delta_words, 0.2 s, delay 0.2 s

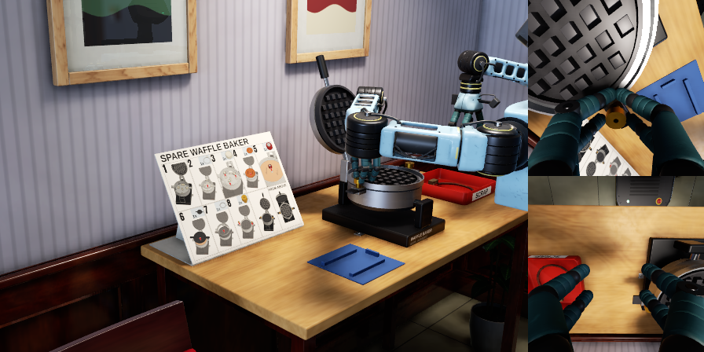R 606 402 1826, 0 100 0, -70 0 -71, 60, tips 18 -38 131, 19 38 131, -19 38 131, -19 -38 131. L 289 488 1680, 0 100 0, 19 0 -98, 0, tips 19 6 130, 19 -7 130, -19 -20 131, -19 20 131. Base. Camera 664, 0 28 96, 100 -1 0

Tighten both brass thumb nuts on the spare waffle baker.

R right 0 open 1i500500500m500500500r500500500 L near 4 cw 13t500498499i500503499m500504499r500495499 B500500500
